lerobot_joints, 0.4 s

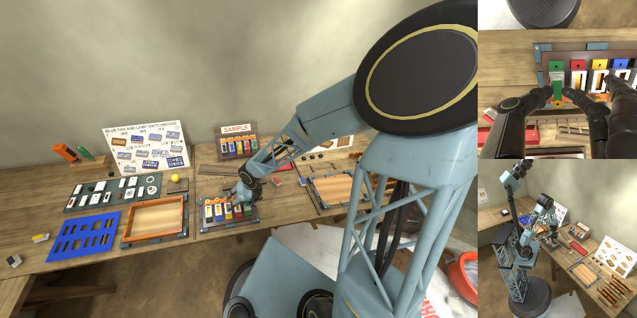R joints -36 28 26 133 -27 23 -47, 291 405 97, -2 2 -100, -66 75 3, 15, tips 0 -20 174, 30 94 176, 0 18 178, -30 95 176. Torso joints 539. Base. Head 35 52. Camera 2 254 863, 50 35 -79, 58 -82 0
{"j1.pos": -36.2, "j2.pos": 28.1, "j3.pos": 25.8, "j4.pos": 133.5, "j5.pos": -27.0, "j6.pos": 22.5, "j7.pos": -46.9, "grip.pos": 10, "thumb_x.pos": 0.0, "thumb_y.pos": -19.7, "thumb_z.pos": 174.4, "index_x.pos": 30.3, "index_y.pos": 94.3, "index_z.pos": 176.2, "middle_x.pos": 0.0, "middle_y.pos": 18.4, "middle_z.pos": 177.8, "ring_x.pos": -30.3, "ring_y.pos": 95.1, "ring_z.pos": 176.5, "t1.pos": 539.2, "forward.pos": 0.0, "left.pos": 0.0, "turn_left.pos": 0.0, "pan.pos": 35.3, "tilt.pos": 52.1}

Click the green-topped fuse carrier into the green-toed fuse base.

{"j1.pos": -34.8, "j2.pos": 25.7, "j3.pos": 28.0, "j4.pos": 133.0, "j5.pos": -25.1, "j6.pos": 25.9, "j7.pos": -48.2, "grip.pos": 11, "thumb_x.pos": 0.0, "thumb_y.pos": -21.1, "thumb_z.pos": 174.8, "index_x.pos": 30.3, "index_y.pos": 109.8, "index_z.pos": 168.2, "middle_x.pos": 0.0, "middle_y.pos": 19.9, "middle_z.pos": 177.4, "ring_x.pos": -30.3, "ring_y.pos": 112.1, "ring_z.pos": 166.5, "t1.pos": 539.2, "forward.pos": 0.1, "left.pos": 0.0, "turn_left.pos": 0.0, "pan.pos": 35.1, "tilt.pos": 52.1}
